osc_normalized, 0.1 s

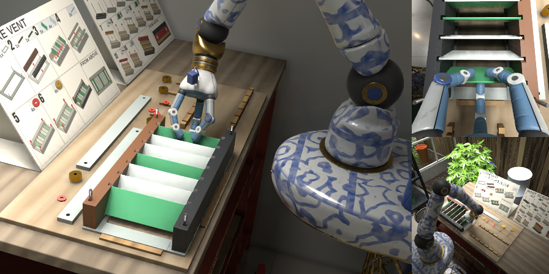R 429 44 66, -2 58 -81, 87 -40 -30, 23, tips 0 -20 147, 17 9 147, -17 10 147. Camera 147 1092 707, 19 -84 -51, -96 -28 9

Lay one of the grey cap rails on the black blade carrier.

[-0.002, -0.012, 0.030, 0.000, 0.000, 0.000, 0.68, 0.000, 0.000, 0.000, 0.000, 0.000, 0.000, 0.000, 0.000, 0.000]
